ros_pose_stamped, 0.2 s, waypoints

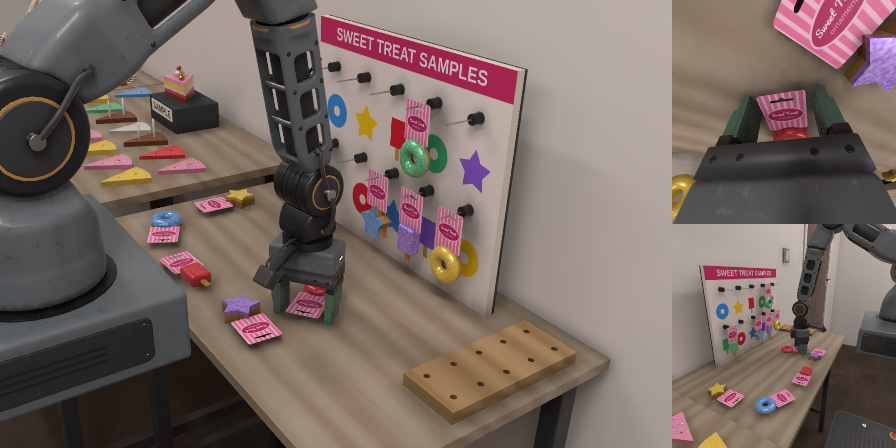R 420 47 13, -1 0 -100, -59 81 0, 66. Camera -63 -700 571, 52 73 -43, 82 -57 3
pose: {position: {x: 0.4199, y: 0.0470, z: 0.0133}, orientation: {x: 0.311, y: -0.950, z: -0.001, w: 0.005}}
gripper: {position: 0.0659}

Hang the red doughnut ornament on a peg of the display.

pose: {position: {x: 0.4200, y: 0.0471, z: 0.0132}, orientation: {x: 0.311, y: -0.950, z: -0.001, w: 0.004}}
gripper: {position: 0.0289}
